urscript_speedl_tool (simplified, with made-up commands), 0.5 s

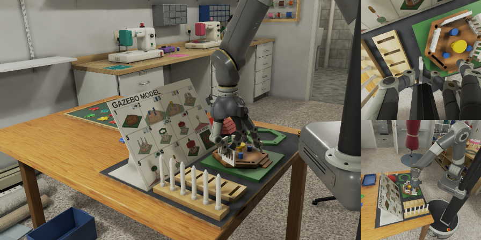R 140 411 903, 3 100 1, 86 -3 51, 2, tips 0 -13 175, 30 95 177, 0 12 177, -30 95 176. Base. Camera 527, -1 33 94, 100 4 0

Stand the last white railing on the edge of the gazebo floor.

speedl(in_tool([0.004, 0.050, -0.008, -0.02, 0.03, -0.69]), a=5)
rq_move(255)
set_thumb([0.000, 0.000, 0.000])
set_index([0.000, 0.000, 0.000])
set_middle([0.000, 0.000, 0.000])
set_ring([0.000, 0.000, 0.000])
set_base([0.000, 0.000, 0.000])
